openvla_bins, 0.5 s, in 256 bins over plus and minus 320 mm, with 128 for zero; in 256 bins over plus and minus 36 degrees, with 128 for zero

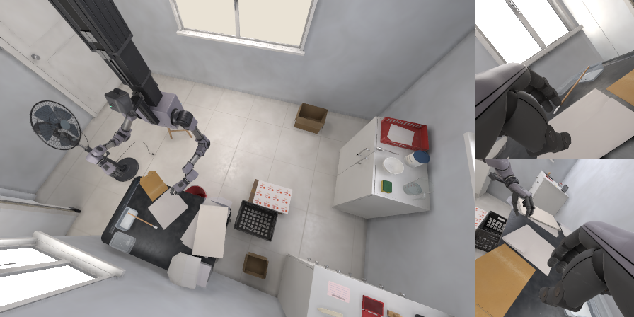R -939 121 1430, 30 53 79, 74 39 -54, 30, tips 15 24 125, 23 70 125, 5 70 125, -11 40 66, -27 38 60. L -521 278 1481, -41 67 62, 66 -26 71, 40, tips 15 -19 124, 23 -75 126, 5 -75 126, -11 -40 66, -27 -38 60. Base. Camera 2296, -6 -39 -92

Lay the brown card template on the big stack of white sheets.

128 128 128 128 128 128 81 128 128 128 128 128 128 128 128 128 128 128 128 128 128 128 128 128 128 128 128 128 107 128 128 128 128 128 128 128 128 128 128 128 128 128 128 128 96 79 136
